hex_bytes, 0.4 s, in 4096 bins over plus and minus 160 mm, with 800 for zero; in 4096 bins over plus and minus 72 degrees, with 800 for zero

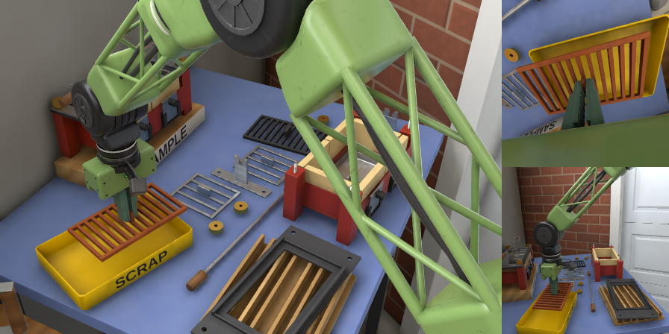R -208 719 794, 1 100 0, -70 0 -71, 5. Base. Camera 797, 1 60 80, 100 -1 0

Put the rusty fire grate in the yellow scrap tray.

78F92F8728007F7826FFF800800800
